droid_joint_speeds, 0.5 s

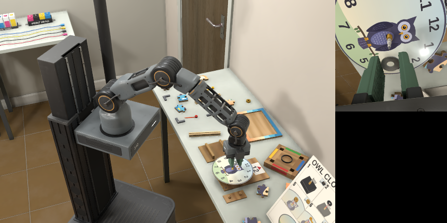R joints -1 49 78 0 53 54, 609 10 108, 0 0 -100, 79 61 -1, 23. Torso joints 527. Base. Camera 884 -1129 1265, -35 71 -61, 90 43 -3

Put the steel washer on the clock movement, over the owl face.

[-0.03, -0.03, 0.06, 0.00, -0.03, 0.03, 0.79, 0.000, 0.000, 0.000, 0.000]
